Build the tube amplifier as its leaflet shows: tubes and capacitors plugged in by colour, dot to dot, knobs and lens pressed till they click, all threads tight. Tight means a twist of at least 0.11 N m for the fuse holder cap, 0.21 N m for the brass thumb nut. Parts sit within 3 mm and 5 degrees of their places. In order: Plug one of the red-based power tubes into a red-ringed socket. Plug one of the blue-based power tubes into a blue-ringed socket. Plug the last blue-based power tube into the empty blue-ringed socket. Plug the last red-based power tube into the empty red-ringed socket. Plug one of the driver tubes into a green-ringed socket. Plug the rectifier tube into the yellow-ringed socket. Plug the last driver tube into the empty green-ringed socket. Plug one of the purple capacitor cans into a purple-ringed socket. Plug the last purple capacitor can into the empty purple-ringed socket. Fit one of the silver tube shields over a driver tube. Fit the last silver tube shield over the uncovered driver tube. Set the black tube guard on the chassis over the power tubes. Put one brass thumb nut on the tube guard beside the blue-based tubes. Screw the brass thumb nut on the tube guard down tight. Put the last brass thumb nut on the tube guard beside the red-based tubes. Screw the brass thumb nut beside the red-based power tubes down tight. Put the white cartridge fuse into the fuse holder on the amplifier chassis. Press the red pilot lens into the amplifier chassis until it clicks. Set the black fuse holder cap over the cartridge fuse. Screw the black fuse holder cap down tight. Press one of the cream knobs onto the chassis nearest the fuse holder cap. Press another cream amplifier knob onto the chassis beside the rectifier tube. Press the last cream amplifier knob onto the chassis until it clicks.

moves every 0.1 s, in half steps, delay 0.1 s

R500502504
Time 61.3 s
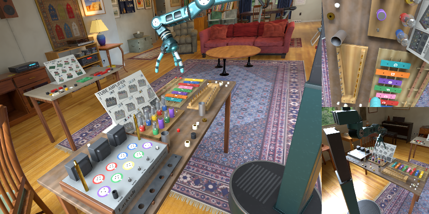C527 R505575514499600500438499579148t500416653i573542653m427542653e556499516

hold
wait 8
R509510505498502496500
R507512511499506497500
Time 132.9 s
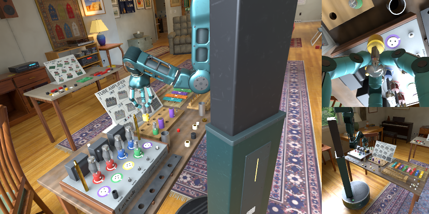C527 R467595446499600501506501400018t500484651i514508652m483510651e529564421

R458486384503482523500
R454490386502480524500
R449502390499484518500
R447532401493496503500
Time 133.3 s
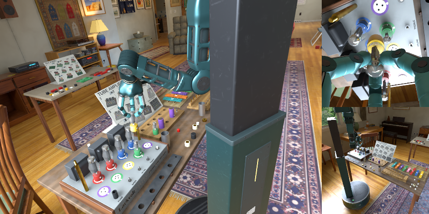C527 R458592421486599504517506402018t500484651i514508652m483510651e526564419

R451564417491508488500
R463582445493518477500
R477584472497522475500
R490566489499516483500
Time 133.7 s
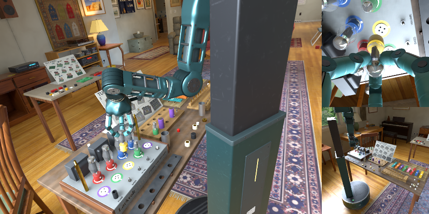C527 R448604403492600501513502401018t500484651i514508652m483510651e514562413

R499546497500506493500
R503524499498502499500
hold
Rt500518490i475487484m525486484
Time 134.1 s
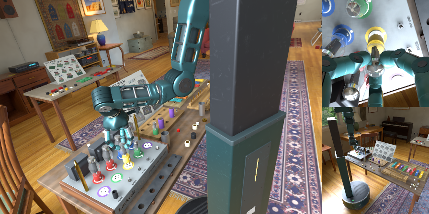C527 R447615402501600500505500400018t500484651i514508652m483510651e508560411

Rt500514493i480490489m520489489
Ri480490489
R500500500i480490488
R503502499i479490488
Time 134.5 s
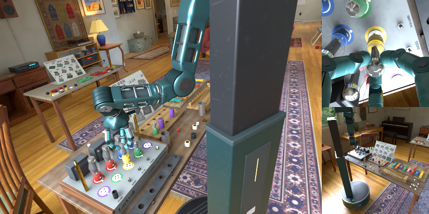C527 R447615402500600500505500400019t500484652i514508652m483510651e509560411

R504508500i479490488
R503510499i479490488
R500510500i479490488
R500510500i479490488
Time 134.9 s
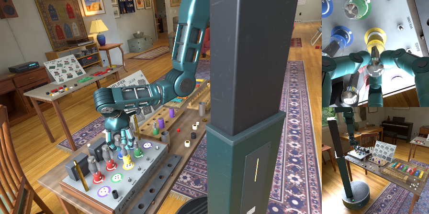C527 R448616402500600500505500400019t500484652i514508652m483510651e509561411

R500512500i479490488
R500512500i479490488
R500512500i479490488
R500510500i479490488
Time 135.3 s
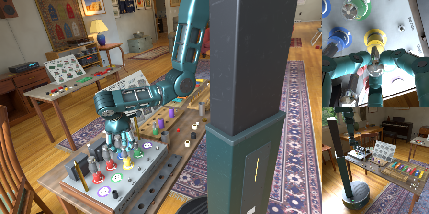C527 R448619402500600500505500400019t500484652i514508652m483510651e509561411

R500510500i479490488
R500512500t500515492i478489486m521488487
R502516501t500518491i475488484m524487485
R502520501t500520489i473486482m526485483
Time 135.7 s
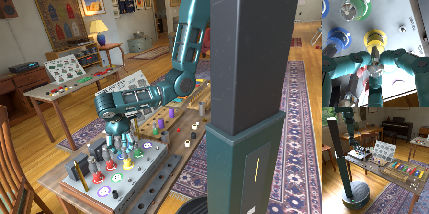C527 R448620402500600500505500400019t500484651i514508652m483510651e509560411

R502524501501500498500t500521489i472486482m527485482
R500526500t500521488i472484480m526485483
R496502500500500500500
R497500501
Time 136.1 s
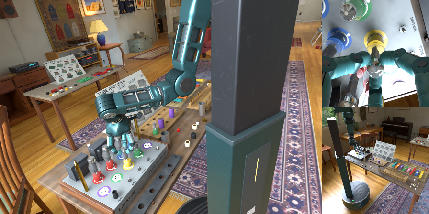C527 R448621402499600500505500400018t500484651i514508651m483510651e508560411

hold
hold
R497502501500500500500
hold
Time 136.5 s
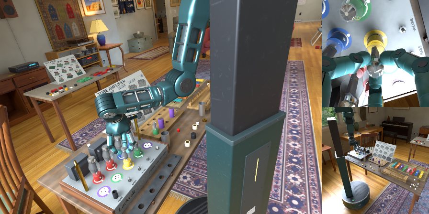C527 R448620402499600500505500400018t500484651i514508652m483510651e509561411

R498504499t500517491i477487485m522487487
R500502500501498498500t500507497i491495495m509495496
R500500500t500499500i500500501m500500501
Rt500499500i501500500m499500500
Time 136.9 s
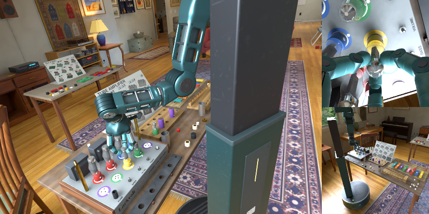C527 R448620402500600500506500400019t500484651i514508652m483510651e509561411

R500498500t500498500i501501500m499501500
R501484503t500498499i501501499m498501499
R504468505499502502500t500495500i505503500m496502500
R523462521497502505500t500493500i508504499m494504500
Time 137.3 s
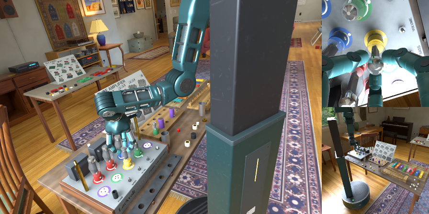C527 R448618402500600501506501400025t500480651i517510652m480512651e509561411

R545466541498504511500t500494501i507504500m495503501
R564474564499508513500t500496501m498501501
R574482584498516515500m501500501
R572490594498526511500
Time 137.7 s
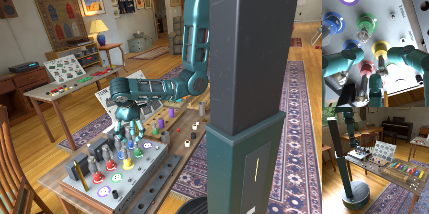C527 R458611412492600499501499400038t500474652i523514652m475514652e521563417

R563496601501534505500
R550500604501542498500
R540504608501548494500
R529510611499550490500
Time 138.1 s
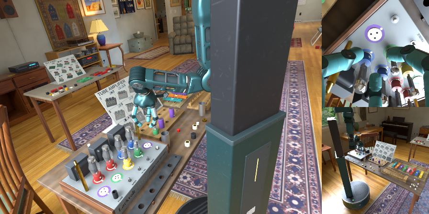C527 R471610434489599501474498404038t500473652i524514652m476514653e537564421

R520516615498552487500
R507528614497550486500
R499542607496546488500
R495556586498536492500
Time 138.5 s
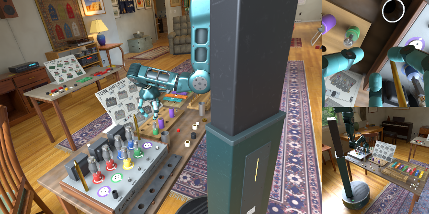C527 R475615458497600500441498420038t500473652i524514652m476514653e529564421

R495562560500524496500
R497554533504516498500
R498542515503510499500
R500524504
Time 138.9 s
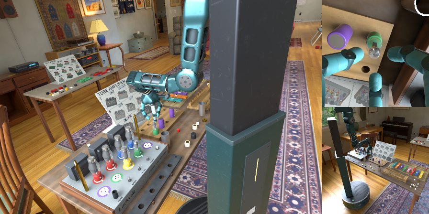C527 R474627469501600499428500431038t500473652i524514652m476514653e520563426

hold
hold
hold
R500512500t500505500i497498501m505497500
R500524500
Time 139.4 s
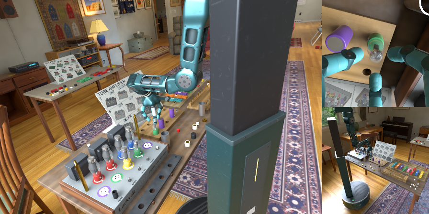C527 R474629470500600499427500431038t500473652i524514652m476514653e519563427

R498526499t500505500i496498500m505497500
R498522499t500505500i495497500m505497500
R500514500t500505500i495497500m505497500
Rt500505500i495497500m505497500
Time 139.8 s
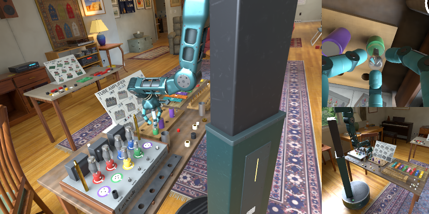C527 R474634470501600499427500431027t500479652i520512653m482511653e518563427

Rt500505500i495497500m505497500
R500500500t500505500i495497500m505497500
Rt500501499i498499499m502499499
Rt500509495i488493493m513493492
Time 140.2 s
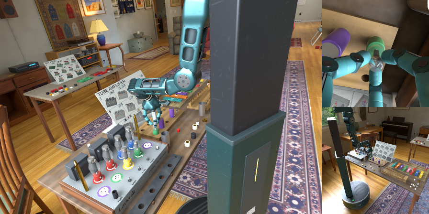C527 R474635470500600500427500431017t500484653i516509653m485508654e518563428

Rt500518490i478487485m523487484
R500498500t500523486i471484479m529483478
R500482500500502500500t500517491i478487486m522487485
R501462498502504501500t500515492i480488487m520488487
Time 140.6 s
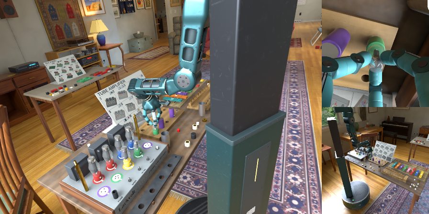C527 R474635470500600499427500431014t500485652i514508652m487507652e518563428

R504438489502510504500
R510424476506516510500
R518424455513508524500t500516491i479488486m522487485
R525428435520498537500t500518490i476486484m524486483
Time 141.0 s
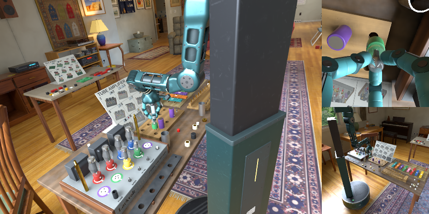C527 R475623467496600502422499437014t500485652i514508652m487507652e522563425

R529434417521496547500t500521488i473485481m527485480
R529442401515496553500i472484480m528484479
R522454392501500557500
R512464391486506559500
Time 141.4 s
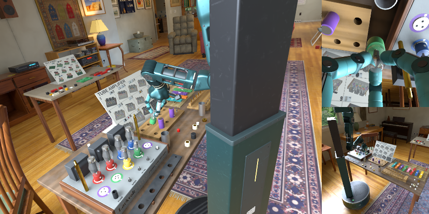C527 R479608450465592516426483435014t500485652i514508652m487507652e550562416

R502472396469514556500
R494478405451520550500
R486484415437528539500
R480488425431534526500
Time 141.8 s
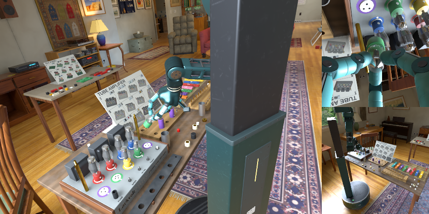C527 R479601428432573505435443449014t500485652i514508652m487507652e572553429

R473490432430538512500
R469490439430540500500
R464490443433542491500
R457492447434542482500
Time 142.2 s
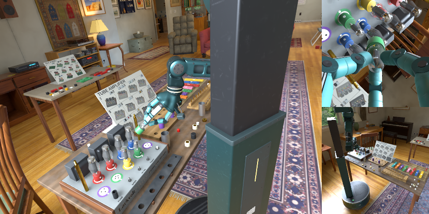C527 R474598413424564492435424502014t500485652i514508652m487507652e572553424

R448496446436544474500
R439498442443546466500
R424506436455544459500
R407518433467540450500
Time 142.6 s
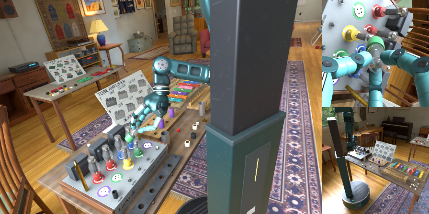C527 R464597402432572486434448554014t500485652i514508652m487507652e556560422

R403530440484530441500
R412542452501516440500
R428550464511504443500
R452550476515498448500
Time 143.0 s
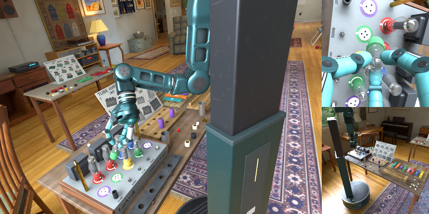C527 R446604389463592489435483574014t500485652i514508652m487507652e519563419

R469548486513494454500
R482546491511496467500
R492542498507502481500
R498528499503504490500
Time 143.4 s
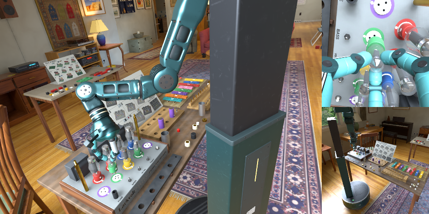C527 R438616386496600499430498572014t500485652i514508652m487507652e493555413

R500512500
Rt500518490i476486484m524486484
Rt500515492i480488487m520489487
hold
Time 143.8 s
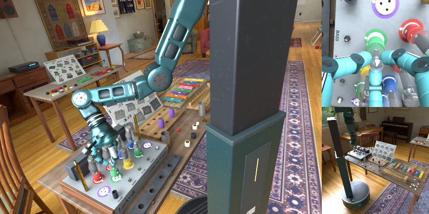C527 R438619386500600500432500573014t500485652i514508652m487507652e490553412

hold
R501502503
R501506503
R501510503
R501510503
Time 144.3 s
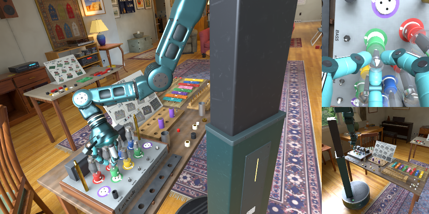C527 R438620386500600500432500573014t500485652i514508652m487507652e490553412

R500510500
R500512500
R500512500
R500510500
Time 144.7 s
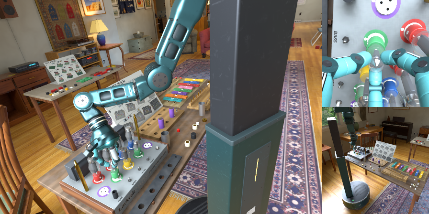C527 R438622386500600500432500573014t500485652i514508652m487507652e490553412

R500510500
R500512500
R502512501t500516491i479487486m521488486
R502516501t500518490i476486484m524486484
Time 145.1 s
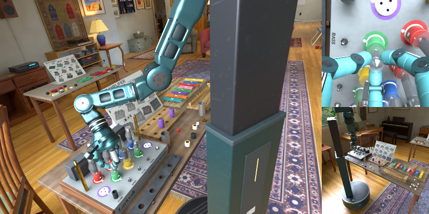C527 R438624386500600500431500573014t500485652i514508652m487507652e489553412

R502522501t500520488i474484481m526485481
R502524501t500521488i473484480m527484480
R496502500i473484481m528484480
R498500499
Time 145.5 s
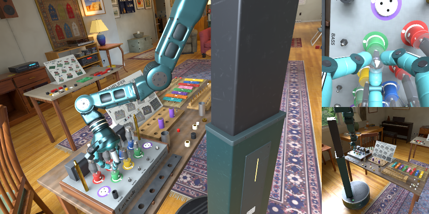C527 R438625386499600500431500573013t500485651i514508651m487507651e489553412

hold
hold
hold
hold
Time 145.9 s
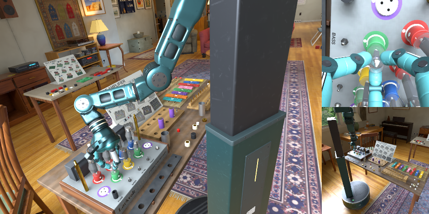C527 R438625386500600500431500573014t500485651i514508651m487507652e489553412

R500502500t500519490i476486484m524486483
R500500500t500508497i489494495m511494495
Rt500499500i500500501m500500501
R500496500i501500500m499500500
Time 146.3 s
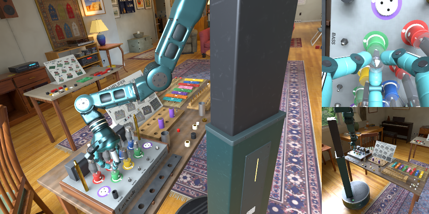C527 R438624386500600500431500573014t500485651i514508652m487507652e490553412

R502482501t500499499i501501499m499501499
R502466504499502502500t500499499i501501499m499501499
R512450514497508505500t500496500i503502499m496502499
R528444531496518511500t500489501i509505500m490506500
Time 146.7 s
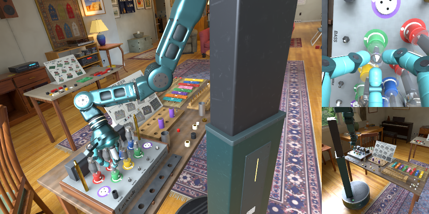C527 R438621386499600500432500573018t500483651i516509652m485508652e491554413

R551456559494532518500t500486501i511507501m487507501
R568476580492544521500
R577494590495546516500t500494500
R575506593498544508500
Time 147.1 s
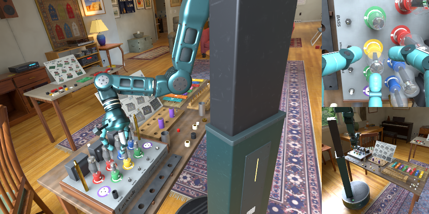C527 R448612398487599497450496586043t500470652i526515652m474515652e512562419

R569512595500542500500
R564514596501544498500
R561516597502546497500
R561514601502548497500
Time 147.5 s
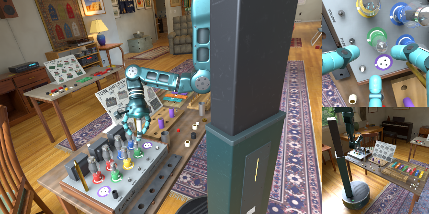C527 R463613418484599500480497598048t500468652i528516652m472516653e532564420

R560514603502550497500
R556514606502552497500
R551514605503552495500
R549514606503550495500
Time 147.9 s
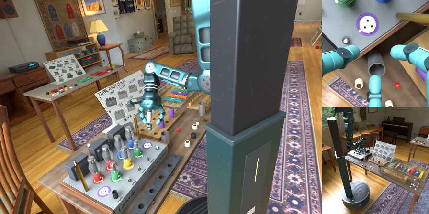C527 R475616440486599505516497599048t500468652i528516652m472516653e538563415

R545514608500550496500
R543514612499548495500
R540514612495544492500
R539514614493540491500
